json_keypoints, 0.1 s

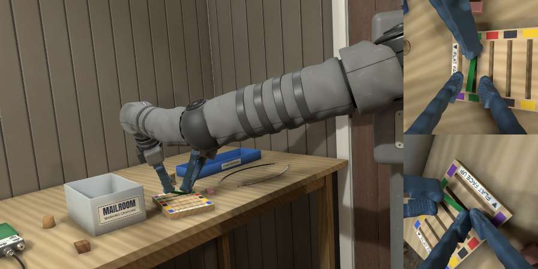R 646 -112 36, 28 48 -83, 16 -88 -45, 0. L 680 -58 64, 1 -47 -88, -59 71 -39, 24. Camera 87 908 383, 43 -89 -15, -90 -42 -9
{"right": {"points": [612.8, -169.3, 135.8, 644.8, -102.7, 40.7, 648.1, -120.3, 31.6]}, "left": {"points": [678.2, -1.6, 170.1, 666.8, -42.0, 55.5, 693.0, -73.6, 72.6]}}

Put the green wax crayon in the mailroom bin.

{"right": {"points": [613.1, -169.0, 132.5, 644.9, -102.6, 37.2, 648.2, -120.1, 28.2]}, "left": {"points": [681.7, -4.9, 153.9, 670.9, -45.7, 39.4, 697.4, -77.0, 56.7]}}
